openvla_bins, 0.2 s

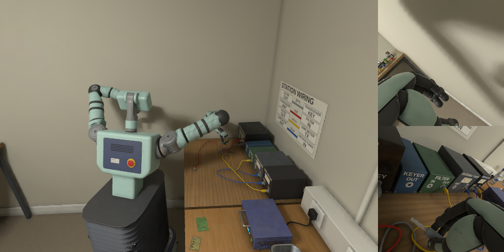R 247 113 1460, 16 85 50, 58 33 -74, 9, tips 12 30 105, 20 51 105, 6 52 105. L -406 -30 1528, 8 82 57, 96 8 -26, 28, tips 13 -19 105, 20 -59 105, 5 -60 105. Base. Camera 822, -4 -91 -42

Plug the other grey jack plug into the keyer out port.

146 138 122 130 166 147 0 128 128 128 128 128 128 128 128 128 128 128 128 128 128 128 89 128 128 128 128 128 128 128 128 128 128 128 128
